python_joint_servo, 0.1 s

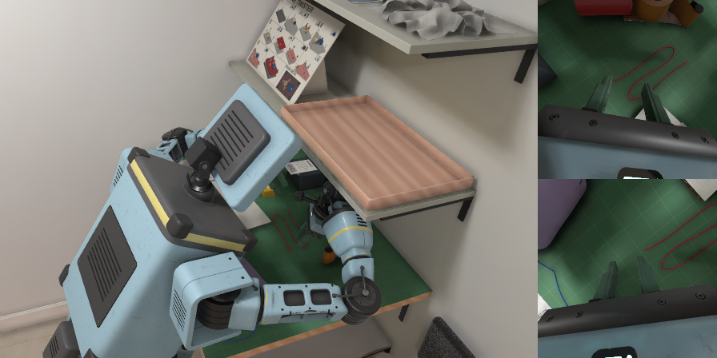R joints 116 27 -67 100 -71 101 -70, 443 -62 921, -32 24 -91, 54 84 3, 30. L joints 101 58 -53 121 -93 71 1, 519 182 931, 36 -54 -77, -84 -54 -1, 46. Torso joints 303. Base. Camera -210 -863 1861, 44 69 -58, 86 -50 7
right.servo_j([2.021, 0.467, -1.167, 1.752, -1.234, 1.769, -1.217])
right.gripper.move(0.030)
left.servo_j([1.769, 1.012, -0.920, 2.104, -1.615, 1.245, 0.020])
left.gripper.move(0.046)
torso.move(0.303)
base.move(0.000, 0.000, 0.000)

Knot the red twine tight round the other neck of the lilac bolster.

right.servo_j([2.164, 0.332, -1.350, 1.622, -1.207, 1.779, -1.594])
left.servo_j([1.772, 1.012, -0.918, 2.104, -1.613, 1.247, 0.020])
torso.move(0.302)
